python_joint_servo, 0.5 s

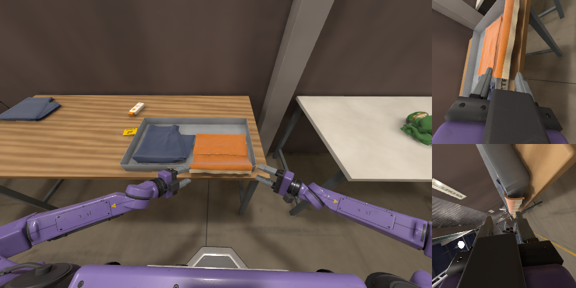R joints 58 84 82 121 40 -27 -41, 450 -179 93, 54 83 -17, -31 0 -95, 51. L joints 28 79 118 139 -163 -28 -7, 436 137 86, 66 -58 -48, -58 1 -81, 51. Torso joints 732. Base. Camera 128 2 645, 66 2 -75, 3 -100 0
right.servo_j([1.018, 1.459, 1.437, 2.113, 0.696, -0.477, -0.715])
right.gripper.move(0.051)
left.servo_j([0.485, 1.374, 2.057, 2.419, -2.845, -0.485, -0.115])
left.gripper.move(0.051)
torso.move(0.732)
base.move(0.000, 0.000, 0.000)

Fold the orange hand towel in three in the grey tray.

right.servo_j([0.726, 1.344, 1.568, 2.175, 1.678, -0.537, -1.865])
right.gripper.move(0.060)
left.servo_j([-0.070, 1.168, 2.537, 2.229, -2.865, -0.124, -0.658])
left.gripper.move(0.060)
